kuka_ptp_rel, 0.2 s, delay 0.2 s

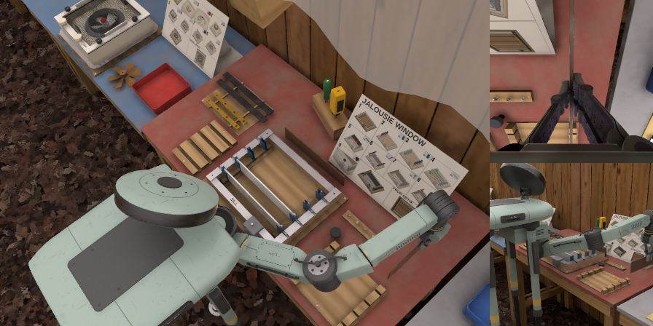R joints 72 107 -85 59 -78 103 -11, 704 -419 102, 1 -1 -100, 0 -100 1, 4. Torso joints 584. Base. Camera 57 -599 1520, 25 47 -85, 77 -63 -12

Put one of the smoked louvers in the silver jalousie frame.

PTP_REL {A1 5.92, A2 1.37, A3 4.02, A4 9.78, A5 3.18, A6 1.16, A7 0.07}
GRIP(0.0)
